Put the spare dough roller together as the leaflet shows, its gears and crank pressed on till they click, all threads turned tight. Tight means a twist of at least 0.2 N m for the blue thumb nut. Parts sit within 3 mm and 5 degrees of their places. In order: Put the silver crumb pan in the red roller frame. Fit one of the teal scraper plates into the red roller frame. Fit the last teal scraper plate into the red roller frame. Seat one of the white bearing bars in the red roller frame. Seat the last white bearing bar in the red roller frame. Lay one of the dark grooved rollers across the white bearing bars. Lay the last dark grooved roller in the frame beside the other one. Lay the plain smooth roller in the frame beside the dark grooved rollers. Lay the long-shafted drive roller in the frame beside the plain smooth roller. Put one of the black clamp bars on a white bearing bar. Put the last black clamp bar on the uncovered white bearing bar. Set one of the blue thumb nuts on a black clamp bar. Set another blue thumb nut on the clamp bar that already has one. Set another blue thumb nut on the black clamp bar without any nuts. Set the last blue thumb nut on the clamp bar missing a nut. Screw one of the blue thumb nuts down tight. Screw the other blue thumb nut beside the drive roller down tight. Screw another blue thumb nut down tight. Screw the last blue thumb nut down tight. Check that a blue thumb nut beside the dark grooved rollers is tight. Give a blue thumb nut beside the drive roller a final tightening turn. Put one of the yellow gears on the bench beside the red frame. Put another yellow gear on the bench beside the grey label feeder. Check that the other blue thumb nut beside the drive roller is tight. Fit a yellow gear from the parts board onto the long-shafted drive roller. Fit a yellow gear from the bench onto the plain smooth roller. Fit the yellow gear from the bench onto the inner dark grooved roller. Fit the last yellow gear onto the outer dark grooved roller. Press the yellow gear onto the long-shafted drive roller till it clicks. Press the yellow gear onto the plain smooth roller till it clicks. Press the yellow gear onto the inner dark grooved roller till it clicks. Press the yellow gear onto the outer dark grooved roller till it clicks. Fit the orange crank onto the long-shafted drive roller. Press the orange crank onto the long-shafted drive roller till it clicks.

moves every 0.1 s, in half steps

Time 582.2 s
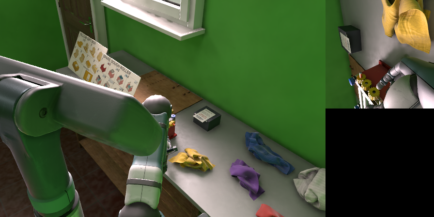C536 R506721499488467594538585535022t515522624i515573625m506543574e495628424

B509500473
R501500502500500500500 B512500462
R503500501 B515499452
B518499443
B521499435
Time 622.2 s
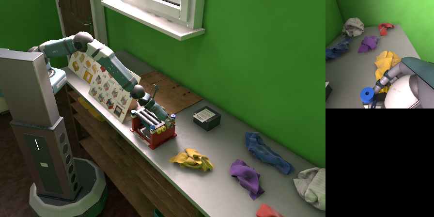C536 R515722530561571536537514408022t512530623i520555623m500578627e405628561

Rt501500500i501500500m500499500
Rt500498500i500502500m500502500
Rt499497500i499505501m500504500
R498504500t500489500i500518502m501510499
R498498498t501482500i500529502m502514498
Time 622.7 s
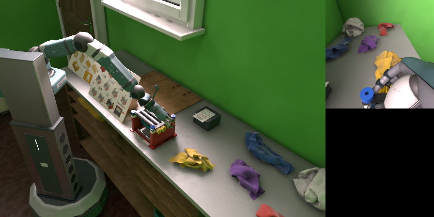C536 R515722530561571536537514408028t513526624i521556622m500581627e405628561

R498486498t502485501i499534502m504513498
R498474496t502493500i499533500m505508498
R498466498i498521499m505502499
R496464506500500500500t501501500i500498500m501494500
R494476516500498500500i501490502m500489501
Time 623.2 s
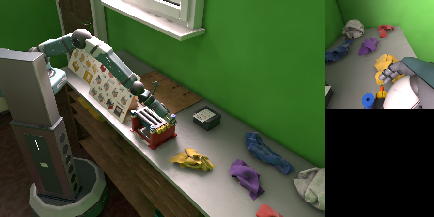C536 R514716530561571536537514408068t515511624i520593624m505594624e403624562

R494490524i501489502m499488501
R494500522500498500500
R492506514500498500500i500497500
R494508506
R498510504m500499500
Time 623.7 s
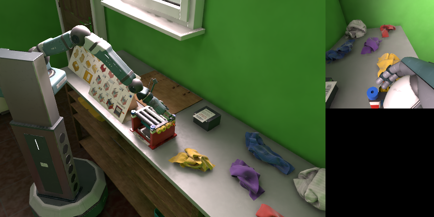C536 R512715534560571537539514409057t515511624i521582625m504583625e402621564

R502508502
R502504500
R502502496
R504502496
R506502494
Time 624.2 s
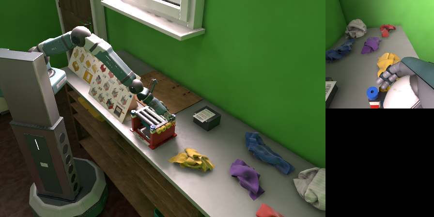C536 R513716534560571537539514409055t515511624i521582625m505581625e403622563

R506502494m499502500
R506500494500502500500
R504498494m499503500
R504494494
R504490496498500502500
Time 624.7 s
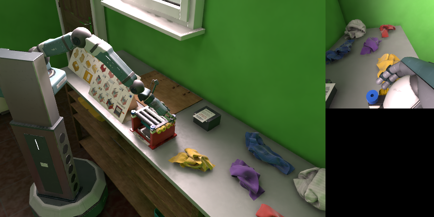C536 R514716532560571536538514409056t515511624i521582625m504582625e403623563

R500488494492492510500
R498488490484482518500m500499500
R496494486478474524500
R498498484476470526500m501499500
R496502484476468528500
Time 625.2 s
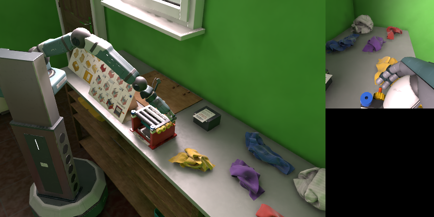C536 R513714530545582534549510413056t515511624i521582625m504582625e403624562

R496504484478468528500
R496504484480466526500
R496504486480466526500
R496502486482464526500
R496504486482462526500
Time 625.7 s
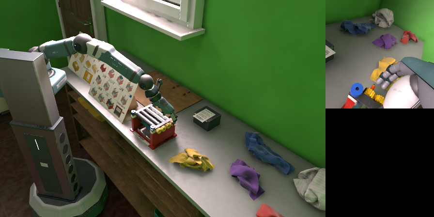C536 R511716526514595526571509430056t515511624i521582625m504582625e405631559

R496504486484462524500
R496506486486462524500
R494510488486462524500
R492518492488466520500
R490526498494478512500
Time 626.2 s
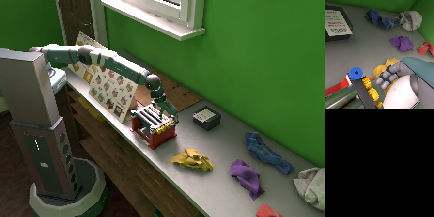C536 R508718521484598512588520457056t515511624i521582625m504582625e409644557

R490532504
R492522504
R496510502500500500500
R498508500
Rt497498500
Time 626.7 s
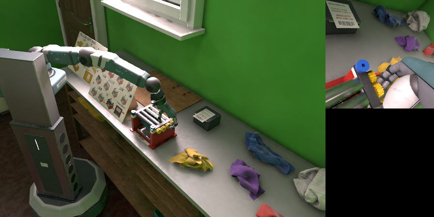C536 R507722522481598510589521461054t518513624i521582625m504582625e409646557

Rt496497500
Rt495497500
Rt495496500
Rt496503500i500495500m500495500
Rt497504500
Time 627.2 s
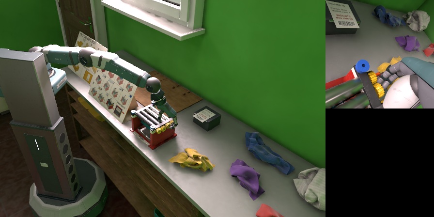C536 R507722522481598510589521461053t518514624i521581625m504581625e409646557

Ri500495500m500495500
Rt497504500i501500500m500495500
Rt497504500i500501500m500495500
Ri500501500m500495500
Rt497504500m500495500
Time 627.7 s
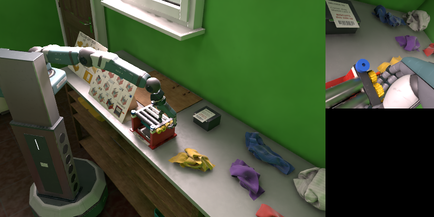C536 R507723522481598510589521460042t518519624i521579625m505573625e409646557

Rm500496500
Rt498504500m500496500
Rt498504500m500501500
Rt498505500
Rt498505500
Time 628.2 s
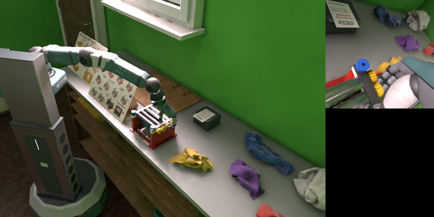C536 R507723522481598510589521460038t517522625i521579626m504571625e409646557

Rt498505500
Rt499504499i500497500m500499500
Rt500517495i500488498m500494498
Rt502531489i499479496m500489497
Rt504541482i499473493m500486495
hold
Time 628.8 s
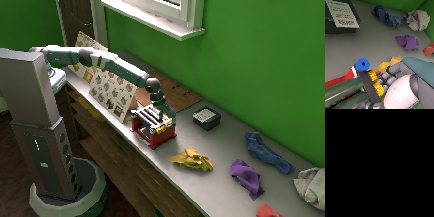C536 R507723522481598510589521460032t517525624i520576625m504569625e409646557

Rt503541482i500474493m500486496
Ri500474493
Rm501487495
Rt503541481m501487495
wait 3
R502502504
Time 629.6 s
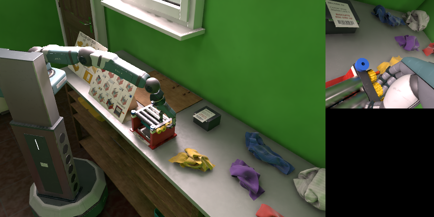C536 R507723522481598510589521460031t517526624i521574625m504568625e409645557

hold
R498502508
R496504510
R494504514500498502500
R492504516
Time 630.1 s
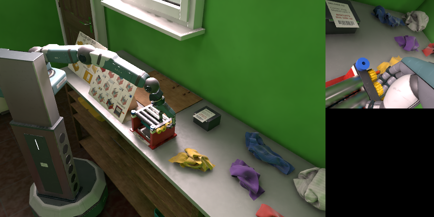C536 R506722522482598510590520460030t517528624i520576625m504570625e409643557

R492506518t501539482i500472491m501485494
R492506518
R492506518t501536483m501483493
hold
R494506518
hold
